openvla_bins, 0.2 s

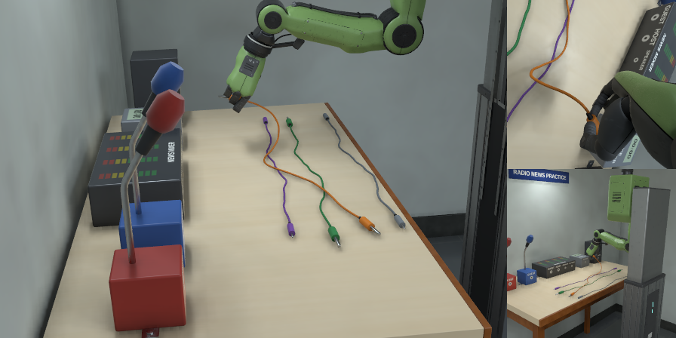R -37 -158 1561, -30 42 86, -31 81 -50, 3, tips 19 33 106, 19 58 109, 6 45 63, -10 44 55. Base. Camera 1361, -3 -92 -38

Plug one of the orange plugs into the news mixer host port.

128 128 128 128 128 128 0 128 128 128 128 128 128 128 128 128 128 128 128 124 128 144
